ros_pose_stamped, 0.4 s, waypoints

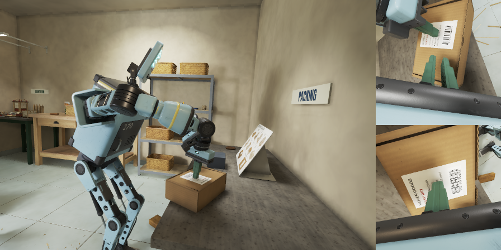R 589 -301 93, -12 5 -99, -91 38 13, 0. L 561 -198 149, 29 -65 -70, -71 35 -62, 12. Base. Camera 713 -1009 391, -23 97 -12, 97 24 5
right_pose: {position: {x: 0.5894, y: -0.3012, z: 0.0932}, orientation: {x: 0.552, y: -0.831, z: -0.057, w: 0.036}}
right_gripper: {position: 0.0000}
left_pose: {position: {x: 0.5607, y: -0.1982, z: 0.1494}, orientation: {x: 0.420, y: -0.820, z: 0.388, w: 0.021}}
left_gripper: {position: 0.0123}
base: {forward: 0.0000, left: 0.0000, turn_left: 0.000}

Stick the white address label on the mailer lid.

right_pose: {position: {x: 0.5542, y: -0.2859, z: 0.1016}, orientation: {x: 0.551, y: -0.831, z: -0.060, w: 0.037}}
right_gripper: {position: 0.0004}
left_pose: {position: {x: 0.6189, y: -0.0860, z: 0.1823}, orientation: {x: 0.466, y: -0.830, z: 0.286, w: 0.111}}
base: {forward: 0.0001, left: 0.0000, turn_left: 0.000}
